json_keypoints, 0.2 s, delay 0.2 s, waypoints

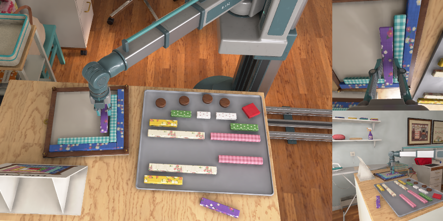R 608 532 59, 0 0 -100, -100 -9 0, 27. Camera 373 1256 1220, -1 -54 -84, -100 -3 3
{"arm": {"points": [608.1, 532.1, 179.4, 631.5, 534.2, 59.5, 585.2, 529.9, 59.3]}}

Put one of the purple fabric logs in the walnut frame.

{"arm": {"points": [604.4, 535.1, 160.7, 622.8, 537.5, 40.8, 586.0, 533.6, 40.7]}}
